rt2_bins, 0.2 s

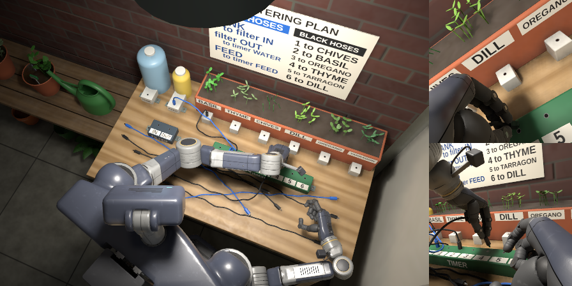R 448 -276 962, 1 85 -53, 87 25 42, 26, tips 16 19 107, 16 75 107, 6 44 74, -10 40 66, -21 39 59. L 567 -113 944, -2 -10 -99, -96 -27 4, 0, tips 15 -39 124, 23 -54 125, 6 -52 124, -10 -41 61, -21 -40 55. Base. Camera -33 -275 2372, 33 27 -91, 61 -79 -2

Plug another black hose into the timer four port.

0 128 128 128 128 128 128 185 128 128 128 128 128 128 128 128 128 128 128 128 128 128 128 126 129 124 132 132 128 255 128 128 128 128 128 128 128 128 128 128 128 128 128 128 128 128 128 128
